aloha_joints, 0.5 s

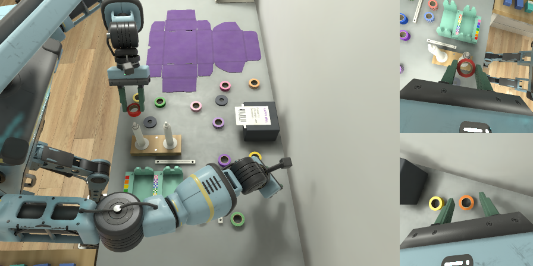R joints 118 9 -103 38 -80 44 -2, 789 -94 55, 50 30 -82, 50 -87 -1, 58. L joints 128 55 -88 134 -76 58 -11, 374 91 178, 1 -57 -82, -100 -1 -1, 41. Torso joints 351. Base. Camera 574 -431 882, 0 52 -85, 100 -1 -1
[2.229, 0.956, -1.527, 2.346, -1.318, 1.020, -0.200, 0.37, 2.056, 0.158, -1.794, 0.668, -1.391, 0.769, -0.035, 0.52, 0.351, 0.000, 0.000, 0.000]

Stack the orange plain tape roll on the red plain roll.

[2.212, 0.833, -1.545, 2.323, -1.411, 0.987, -0.088, 0.33, 1.995, 0.133, -1.801, 0.636, -1.407, 0.717, -0.041, 0.33, 0.351, 0.000, 0.000, 0.000]
